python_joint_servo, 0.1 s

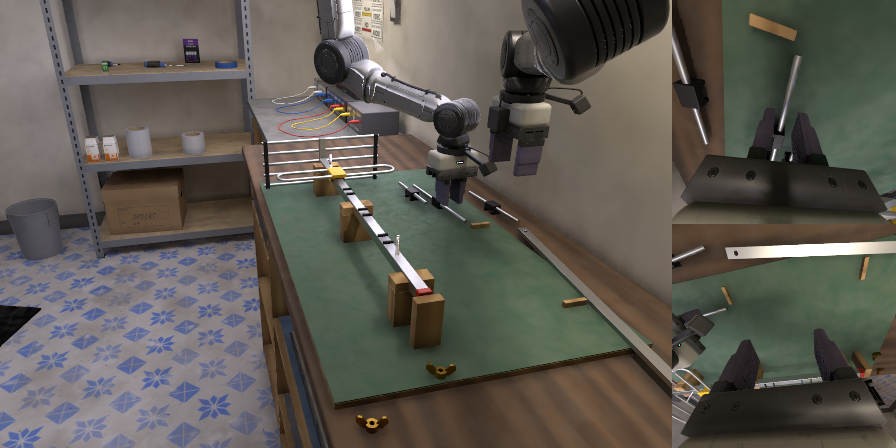R joints 10 52 -63 126 31 -82 68, 242 -229 198, 0 0 -100, -3 -100 0, 68. L joints 4 6 -60 83 7 -79 -27, 247 -18 53, 0 0 -100, -100 -7 0, 24. Torso joints 672. Base. Camera -277 -950 463, 25 87 -41, 96 -28 0
right.servo_j([0.179, 0.912, -1.101, 2.196, 0.543, -1.424, 1.185])
right.gripper.move(0.068)
left.servo_j([0.068, 0.111, -1.046, 1.446, 0.115, -1.385, -0.474])
left.gripper.move(0.024)
torso.move(0.672)
base.move(0.000, 0.000, 0.000)

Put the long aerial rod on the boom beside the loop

left.servo_j([0.071, 0.098, -1.047, 1.375, 0.112, -1.326, -0.477])
